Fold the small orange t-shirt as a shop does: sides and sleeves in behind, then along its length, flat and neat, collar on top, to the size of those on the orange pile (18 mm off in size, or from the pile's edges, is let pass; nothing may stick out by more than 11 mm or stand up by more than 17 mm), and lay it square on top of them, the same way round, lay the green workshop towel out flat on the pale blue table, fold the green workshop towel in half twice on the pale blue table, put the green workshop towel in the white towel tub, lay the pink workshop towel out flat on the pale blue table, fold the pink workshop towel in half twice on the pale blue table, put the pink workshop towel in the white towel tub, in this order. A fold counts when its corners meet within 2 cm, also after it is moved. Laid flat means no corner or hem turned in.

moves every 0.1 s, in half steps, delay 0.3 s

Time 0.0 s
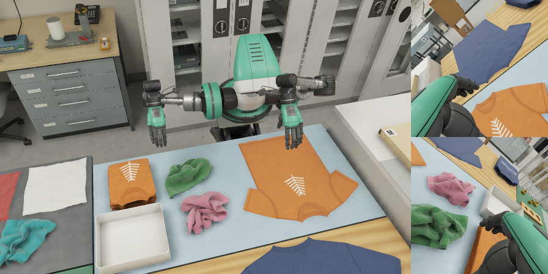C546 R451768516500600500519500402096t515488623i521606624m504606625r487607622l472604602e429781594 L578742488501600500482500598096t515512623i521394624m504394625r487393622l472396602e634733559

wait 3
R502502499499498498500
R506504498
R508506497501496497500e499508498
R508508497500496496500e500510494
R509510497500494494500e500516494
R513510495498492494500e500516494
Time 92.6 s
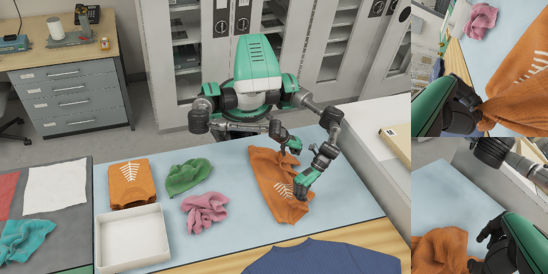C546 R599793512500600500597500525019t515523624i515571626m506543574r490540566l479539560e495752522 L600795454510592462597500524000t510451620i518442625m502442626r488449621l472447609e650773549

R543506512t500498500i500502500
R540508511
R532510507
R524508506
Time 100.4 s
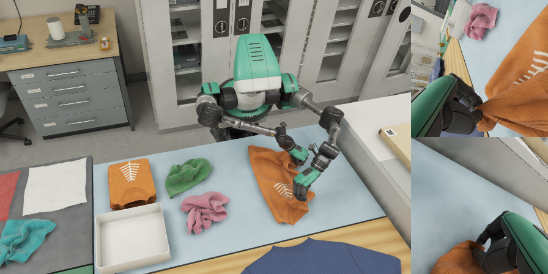C546 R611818517503600499599497485000t515542622i517554624m506545563r490542557l478542551e505745524 L600795454510592462597500524000t510451620i518442625m502442626r488449621l472447609e650773549

R498498501501498502500 L497498499
R497490503503498501500 L497496499
R493478505504496500500 L497494499
R491466505504496500500i506469481 L496492500
R490458508504494500500 L493490498
R489456510505494502500 L493490498
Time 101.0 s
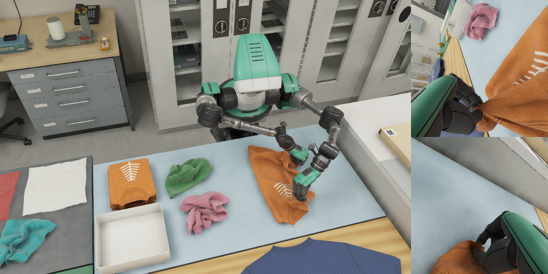C546 R611817517503600500599498486000t515542622i517554624m506545563r490543556l478542551e504746524 L599795453510592462597500524000t510451620i518442625m502442626r488449621l472447609e649773548

R487454511505494502500 L495490498498500501500
R488456513507494502500e484494504 L493490498
R486458514506494500500 L493490498
R484458514505494502500 L493490498
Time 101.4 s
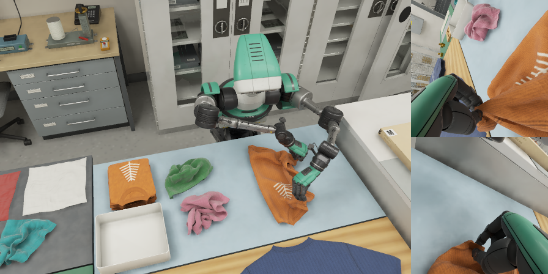C546 R609809519502600504600499490000t515542622i517554624m506545563r490543556l478542551e501747524 L598793453510592462597500524000t510451620i518442625m502442626r488449621l472447609e648772548

R484458514505492502500t505531483 L492490496497500499500
R484460514507492502500 L493490498
R484462514507494502500 L493490498
R483462517507494502500 L492490496
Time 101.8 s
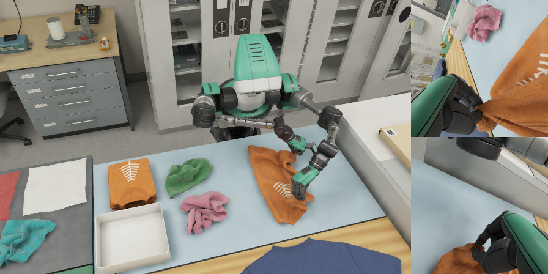C546 R606801522500600507600500494000t515542622i517554624m506545563r490543556l478542551e498746524 L597791452509592461597500524000t510451620i518442625m502442626r488449621l472447609e647772547

R482464520507492502500 L490490497497500499500
R478466521508492499500e482496504 L493490498
R479466523508492499500 L493490498
R477468524507494502500 L492490496498500501500
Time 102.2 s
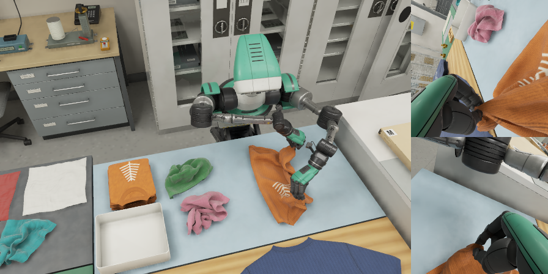C546 R603793525499599512600501499000t514544622i517553624m506545563r490543556l478542551e495746524 L595790452510591460597500524000t510451620i518442625m502442626r488449621l472447609e646771546

R476468526507492502500 L490490497
R476468526507492502500 L492490496497500499500
R476468526509492501500 L490488497497500499500
R473468525509494501500 L490490497
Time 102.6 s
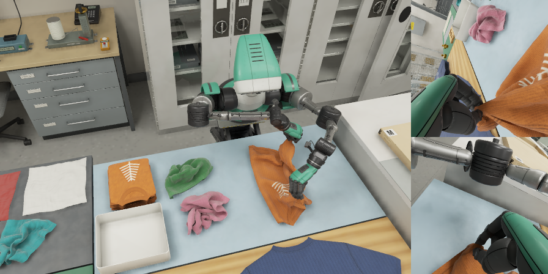C546 R598786529498599517600501504000t514544622i517553624m506545563r490543556l478542551e491745525 L594788451510591459597500524000t510451620i518442625m502442626r488449621l472447609e645770546

R473470525509492501500 L490490497497500499500
R473470525507492502500 L490490495
R473470525506492500500e483496506 L490490495497500499500
R472470523506494500500e480492509 L490490497
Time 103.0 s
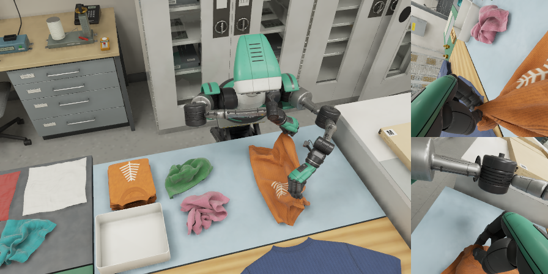C546 R593780535497598522600501509000t514544622i517553624m506545563r490543556l478542551e487746526 L592786450511590458597500524000t510451620i518442625m502442626r488449621l472447609e643769545

R471470519509494501500 L490488497496500500500
R471472519509492501500 L490490497
R469470516507492502500 L490490497
R469470516505494502500 L490490497498500501500
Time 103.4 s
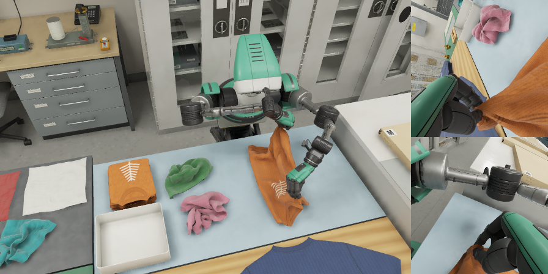C546 R588774539496596526599500514000t514544622i517553624m506545563r490543556l478542551e484745527 L590784449511589457597500524000t510451620i518442625m502442626r488449621l472447609e641768545

R469470514505496502500 L489488498
R469472514507496502500e488516496 L488488496
R468472512507494502500e489520493 L488488496497500499500
R465472509507494502500 L490490495
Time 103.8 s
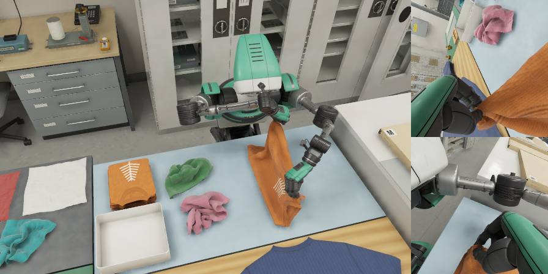C546 R582768543494595530598501518000t514544622i517553624m506545563r490543556l478542551e480745528 L588782448511589455597500524000t510451620i518442625m502442626r488449621l472447609e640767544

R465470509505494502500e485512499 L490488495
R464472511505496502500e488518496 L489488498497500499500
R463472509505496502500e487514499 L487488499
R462474508507494502500 L488490496
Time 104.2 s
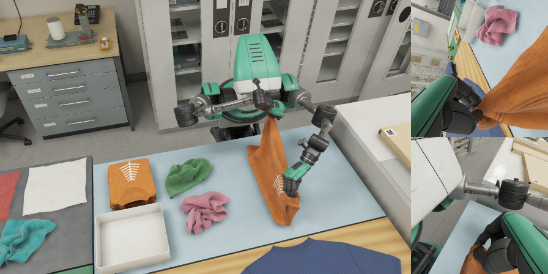C546 R575763545492594534598501522000t514544622i517553624m506545563r490543556l478542551e477749527 L586780447511588454597500524000t510451620i518442625m502442626r488449621l472447609e637765543

R464474507e487510500 L490488495498500501500
R468478505504496500500e492520495 L490490497
R474482505504496500500 L493492498
R482488502 L493496498
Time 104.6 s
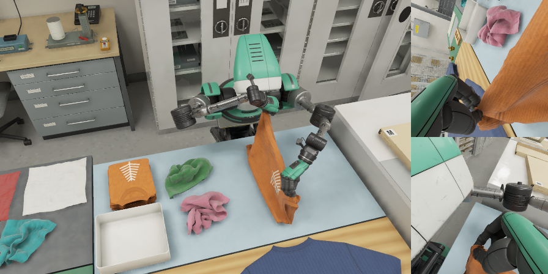C546 R567757547490592537597500525000t514544621i517553623m506545563r490543556l478542551e475751527 L584778447512587453597500524000t510451620i518442625m502442626r488449621l472447609e635764543

R490492502 L497496499497500499500
hold
hold
hold
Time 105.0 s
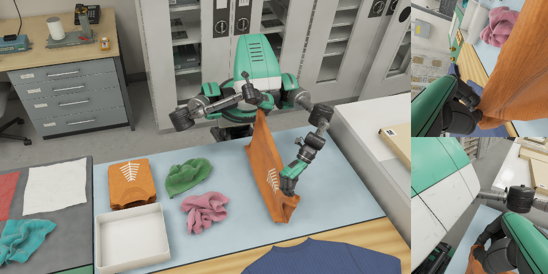C546 R563754547489591539596500527000t514544621i517553623m506545563r490543556l478542551e473753527 L582777446512587452597500524000t510451620i518442625m502442626r488449621l472447609e634764542

hold
L500500500
L500500500
hold
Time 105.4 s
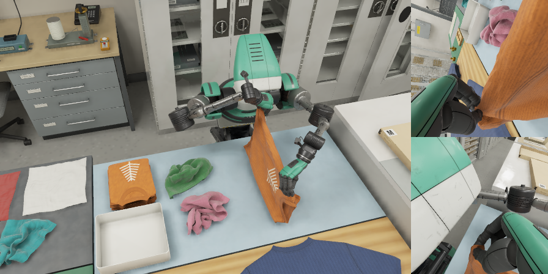C546 R562754547489591539596500527000t514544621i517553623m506545563r490543556l478542551e474753527 L582777446512587452597500524000t510451620i518442625m502442626r488449621l472447609e634764543

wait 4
R506500504 L503500503
R515502505 L506500504502500499500
R524504508 L513502506503500501500
R529508510 L515502507503500501500
R534510511498500501500 L520504508e520498508
R538512511497498499500 L518502508503500501500
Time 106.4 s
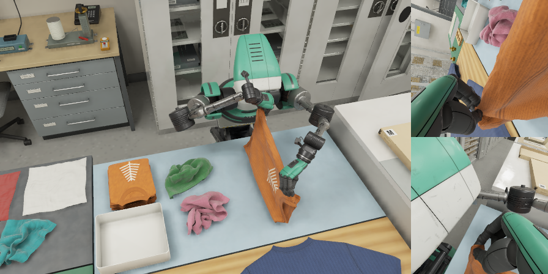C546 R564754548489591539596500527000t514544621i517553623m506545563r490543556l478542551e475753526 L583777447512587452597500524000t510451620i518442625m502442626r488449621l472447609e635764543

R539512513 L521504509
R539516513e524492495 L519506510503500501500
R536516512498500501500 L521506509503500501500
R536516512497500499500 L520504508504500500500
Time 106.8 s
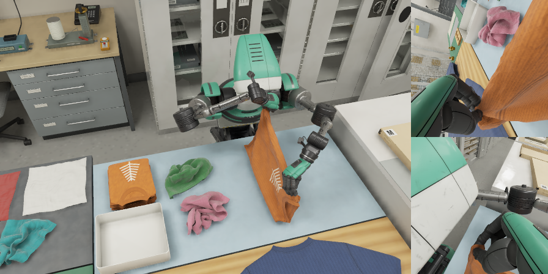C546 R571756550489592538596500528000t514544621i517553623m506545563r490543556l478542551e481752524 L587778448511588454597500524000t510451620i518442625m502442626r488449621l472447609e638764544

R536518512 L520506508
R536520510499500498500 L520508508
R533518509 L520508508503502501500
R534518511497498499500 L520508508
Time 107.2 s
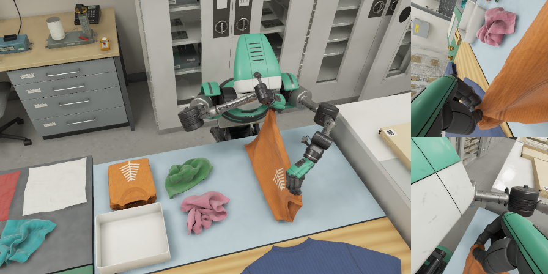C546 R579760552489592537596500528000t514544621i517553623m506545563r490543556l478542551e486751524 L591779450511589456597500524000t510451620i518442625m502442626r488449621l472447609e641765545

R532520512 L519508506504500500500
R532522512495500498500e521496499 L517508506
R531524508495500498500e518490502 L518508504
R531524510493500498500e519496499 L518510504503500501500
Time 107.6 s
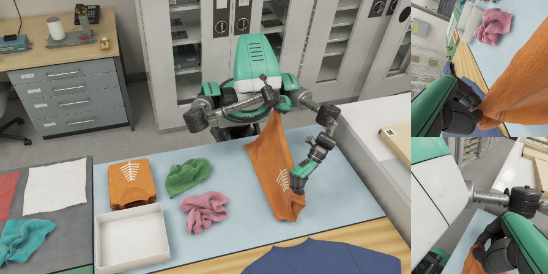C546 R586764554489593536596500529000t514544621i517553623m506545563r490543556l478542551e492751522 L595781451510590457597500523000t510451620i518442625m502442626r488449621l472447609e644766546

R531526510493500498500e519496499 L519508506
R529530510495500498500 L519512506504500500500
R529530509495500498500 L518510504
R529532509495500498500 L517514505504500500500
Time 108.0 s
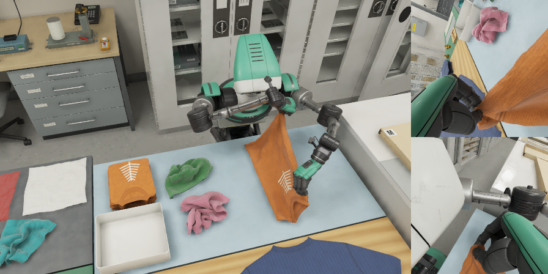C546 R592769555490594532596501529000t514544621i517553624m506545563r490543556l478542551e496750522 L598783452510590459597500524000t510451620i518442625m502442626r488449621l472447609e646768547

R527532509495502498500 L517514505
R527532509495502498500 L517514505503500501500
R524532508493500498500 L517512505
R522532509492500496500 L517512505503500501500
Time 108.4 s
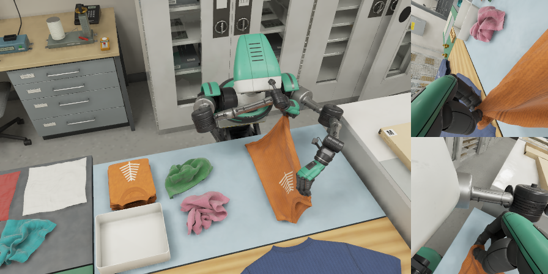C546 R598775557491595529596501529000t514544621i517553624m506545563r490543556l478542551e500751522 L602786453510592461597500524000t510451620i518442625m502442626r488449621l472447609e648769548

R520532508492500496500 L518514504504500500500
R520534508495500498500e513498501 L517516505
R519534506495500498500 L517518505
R519536506495500498500 L515520505503500501500e510504505
